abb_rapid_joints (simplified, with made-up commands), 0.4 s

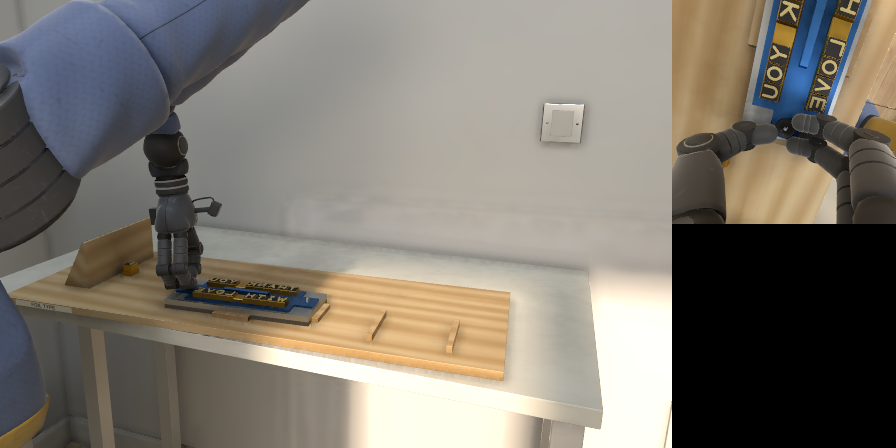R joints 120 12 -122 121 -61 13 -9, 600 -1 44, 2 -11 -99, -93 -37 2, 13, tips 0 -19 159, 15 18 161, -15 14 160. Torso joints 628. Base. Camera -232 -723 447, 87 42 -26, 44 -90 1
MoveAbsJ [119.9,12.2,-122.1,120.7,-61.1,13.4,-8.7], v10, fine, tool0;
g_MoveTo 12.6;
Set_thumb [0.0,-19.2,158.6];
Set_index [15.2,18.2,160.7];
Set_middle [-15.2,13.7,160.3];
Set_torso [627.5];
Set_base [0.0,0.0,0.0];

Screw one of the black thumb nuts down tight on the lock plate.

MoveAbsJ [118.7,13.0,-120.6,120.6,-62.8,12.7,7.3], v20, fine, tool0;
g_MoveTo 0.0;
Set_thumb [0.0,-6.4,151.8];
Set_index [15.2,4.3,153.9];
Set_middle [-15.2,2.7,154.3];
